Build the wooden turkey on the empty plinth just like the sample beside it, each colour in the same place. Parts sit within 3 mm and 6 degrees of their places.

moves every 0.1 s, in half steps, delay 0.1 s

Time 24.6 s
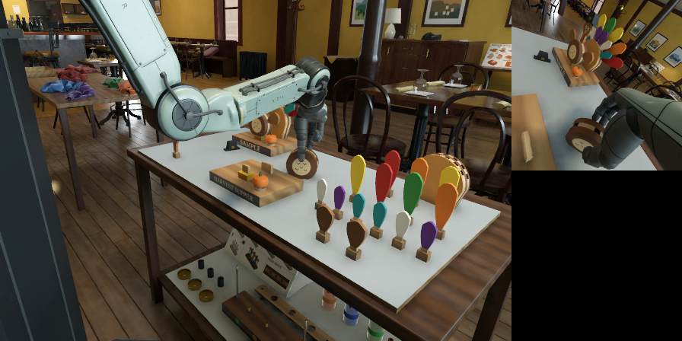C522 R538582490499600500528500596054t520520649i531593650m508593650r487549580e465534410

R500508500
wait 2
Rt500501500i500498500m500498500
Rt500505500i500495500m500495500
Ri500495500
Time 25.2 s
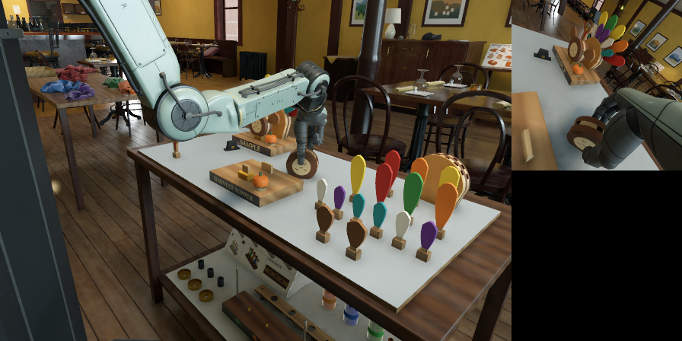C522 R538583490500600500528500596054t520520649i531592650m508592650r487549580e464534410

Rt500505500i500494500m500495500
Rt500504500i500494500m500495500
Rt500504500i500494500m500495500
Rt499504500i500494500m500495500
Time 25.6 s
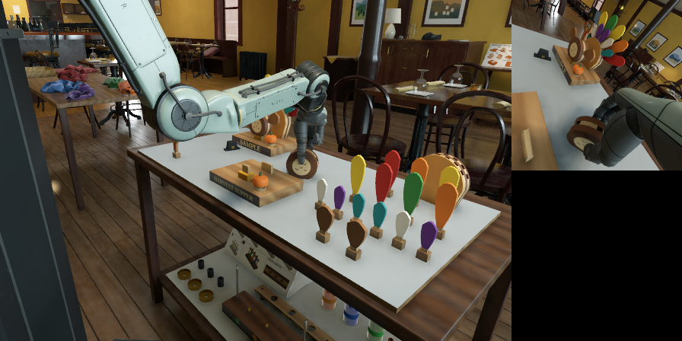C522 R538583490500600500528500596041t520526649i531585650m508586650r487549580e464534410

Rt499505500i500494500m500495500
Rt500505500i500500499m500495500
Rt501506499i500496499m500498499
Rt502517495i499491497m500493497r500500497
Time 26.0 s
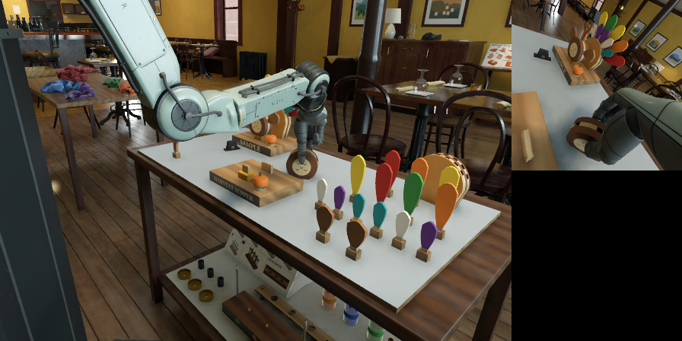C522 R538583490500600500528500596033t519529649i531581650m508581650r487549580e464534410

Rt502527491i498485496m500488495r500500496
R498498500t503531490i498484495m500486494
R496488499i498483496r500500497
R493476496500504498500t503529491r500500497
